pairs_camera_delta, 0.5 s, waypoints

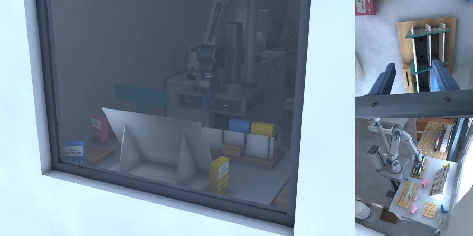R 136 -52 1934, 1 96 29, 47 -26 84, 60. Base. Camera 1507, -1 -96 -29

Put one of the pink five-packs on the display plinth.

position x=-201 y=-5 z=+17 rotation rx=-0.5 ry=+1.7 rz=-1.3 grip=+1 | base forward=+0 left=+0 turn_left=+0.0
